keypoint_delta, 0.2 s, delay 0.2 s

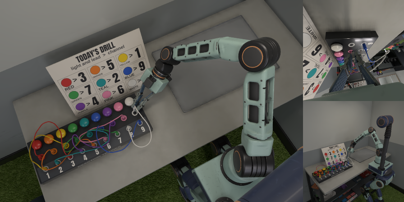R -71 1072 376, -51 70 -49, 70 1 -71, 11. Base. Camera 1178, -1 94 35, 100 1 0

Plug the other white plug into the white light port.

R499503499508500493493500508
